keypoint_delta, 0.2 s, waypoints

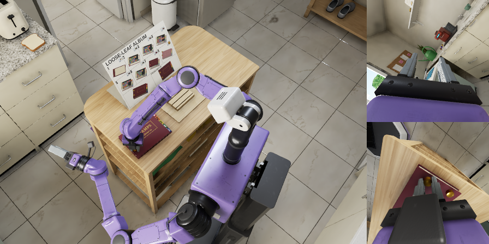R -191 1410 656, 0 100 -1, -100 0 3, 21. L -512 1241 567, -91 -20 37, -5 93 37, 52. Base. Camera 1453, 3 87 50, 100 -3 0

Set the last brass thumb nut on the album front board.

R499502498476500492525500512 L499500500501497498500505501
